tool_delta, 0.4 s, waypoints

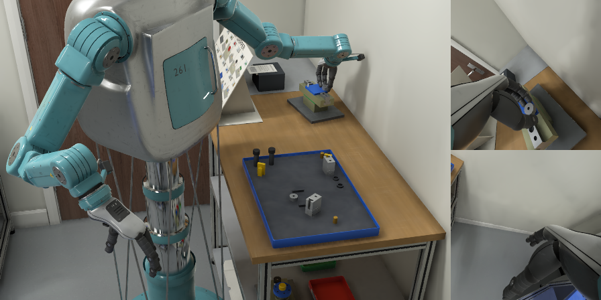R -195 795 892, 0 100 0, 86 0 -51, 96, tips 15 -12 123, 21 106 124, 4 106 125. L 365 928 1982, 0 100 0, 31 0 -95, 28, tips 15 -26 125, 24 -68 125, 6 -69 126. Base. Camera 1888, 0 52 85, 100 1 0

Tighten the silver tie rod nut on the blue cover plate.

R500500500 L500501500500500503491t500494500i500503501m500505500 B500500500
